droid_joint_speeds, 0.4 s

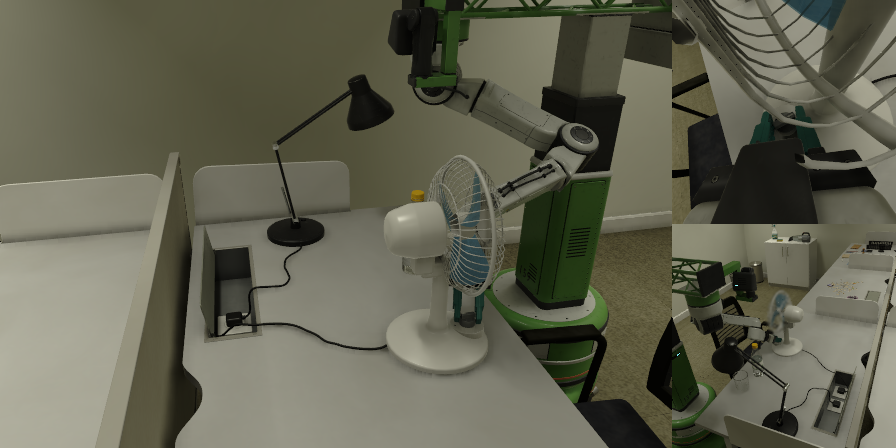R joints -149 70 115 121 -8 -51 -71, 415 479 806, 30 76 -57, 93 -36 0, 33. Torso joints 398. Camera 856 1382 1473, -16 -89 -42, -98 19 -2

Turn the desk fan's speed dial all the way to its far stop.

[0.00, 0.05, 0.02, -0.02, -0.03, 0.12, 0.02, 0.71, 0.000]
